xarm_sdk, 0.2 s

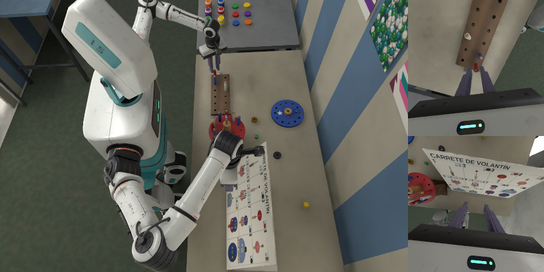R 379 -249 315, 0 0 -100, -8 -100 0, 48. L 358 453 87, 0 0 -100, -91 -42 0, 25. Base. Camera 358 -588 1226, -5 49 -87, 100 -4 -8
right.set_servo_cartesian([379.2, -249.3, 314.8, 179.8, -0.2, -4.5])
right.set_gripper_position(320)
left.set_servo_cartesian([358.4, 453.0, 87.1, 179.8, 0.1, -65.3])
left.set_gripper_position(165)
base.move(0.0, 0.0, 0.0)

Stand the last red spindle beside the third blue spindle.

left.set_servo_cartesian([358.3, 453.0, 72.0, 179.9, 0.1, -65.3])
base.move(0.0, 0.1, 0.0)
